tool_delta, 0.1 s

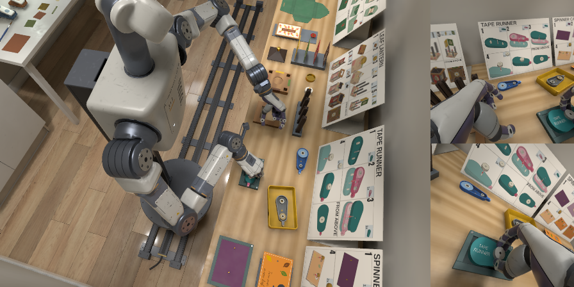R 149 1095 430, 0 100 0, 87 0 -48, 21, tips 16 29 124, 24 65 125, 6 65 125, -10 42 56, -22 41 51. L 239 1025 611, -12 83 -55, -97 3 25, 39, tips 15 -10 124, 15 -84 125, 6 -44 74, -10 -40 66, -21 -39 59. Base. Camera 1942, 0 89 45, 100 0 0

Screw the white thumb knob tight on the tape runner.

R500500499500500465504t500497500i500503500m500503500r500500500l500500500 L500500500500500500499t500500500i500499500m500500500l500500500 B500500500
